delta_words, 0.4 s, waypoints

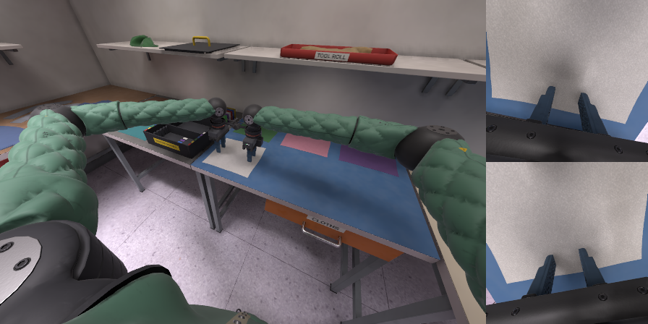R 41 490 603, -1 100 0, 42 0 91, 38. L -113 491 675, 0 100 0, -42 0 -91, 38. Base. Camera 1270, 0 66 75, 100 0 0

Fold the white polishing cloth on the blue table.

R down 8 away 1 L down 8 B500500500
